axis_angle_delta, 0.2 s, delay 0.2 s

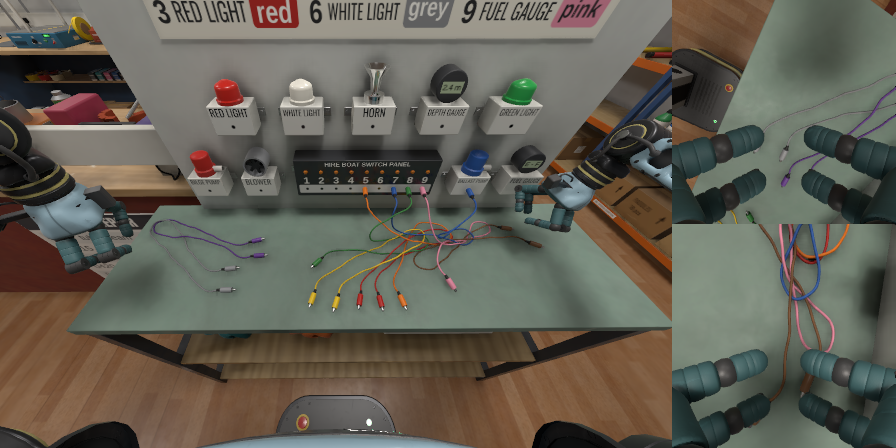R 513 -466 93, 4 36 -93, 98 16 10, 20, tips 19 -18 109, 19 18 109, -19 18 109, -19 -18 109. L 363 381 176, 0 0 -100, 88 47 0, 25, tips 19 20 109, 19 -21 109, -19 -21 109, -19 21 109. Base. Head 0 48. Camera 132 0 503, 67 0 -75, 0 -100 0

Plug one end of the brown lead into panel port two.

right position: 3.8 -0.4 -7.3; rotation: -0.03 -0.04 -1.00 16.7; index: 0.0 0.0 0.0; middle: 0.0 0.0 0.0; ring: 0.0 0.0 0.0
left position: -0.1 0.0 0.0; rotation: -0.98 0.22 -0.02 0.1; gripper: 2.5; thumb: 0.0 0.0 0.0; index: 0.0 0.0 0.1; middle: 0.0 0.0 0.1; ring: 0.0 0.0 0.1
base: 0.0 0.0 0.0
head: -0.1 -0.1
